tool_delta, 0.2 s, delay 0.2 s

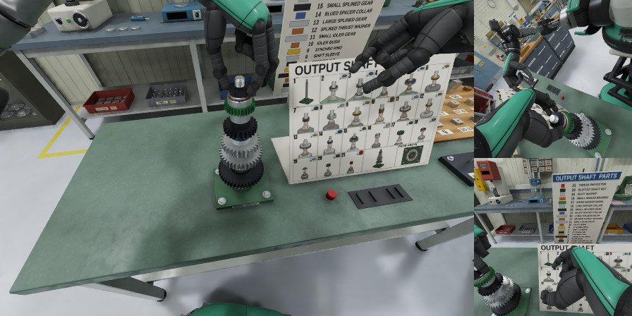R 200 133 290, -61 79 7, 10 0 99, 32, tips 16 15 125, 15 79 126, 6 44 74, -10 40 66, -21 39 60. L 0 137 281, -1 100 0, -95 -1 32, 29, tips 18 -25 124, 24 -69 125, 5 -69 125, -10 -41 58, -22 -41 53. Base. Camera 432, -2 75 66, 100 3 0

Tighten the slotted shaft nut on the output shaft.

R501499500500500500499t500500500i500500500m500500500r500500500l500501499 L502499499501501389503t500501500i500498500m500498500r500500500l501500500 B500500500
